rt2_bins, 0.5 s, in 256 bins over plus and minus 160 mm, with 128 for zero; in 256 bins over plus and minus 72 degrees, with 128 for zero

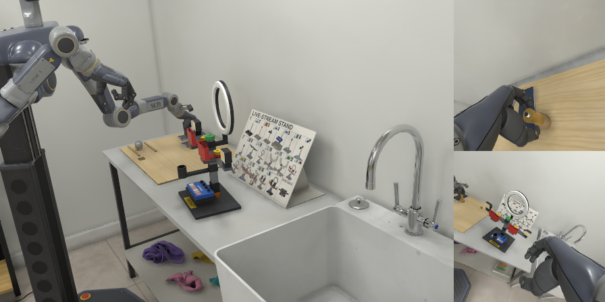R 348 -330 494, -7 16 -98, 91 42 0, 35, tips 15 22 124, 23 71 126, 7 72 126, -10 41 66, -21 39 60. L 467 584 83, 0 0 -100, -59 -81 0, 40, tips 15 -19 124, 24 -75 125, 7 -74 125, -10 -40 66, -21 -39 59. Base. Camera 678 -1635 828, -2 93 -36, 100 -1 -8

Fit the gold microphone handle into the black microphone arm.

0 128 128 128 128 128 128 162 128 128 128 128 128 128 128 128 128 128 128 128 128 128 128 128 128 128 128 128 128 178 128 122 128 128 133 128 128 133 128 128 128 128 128 128 128 128 128 128
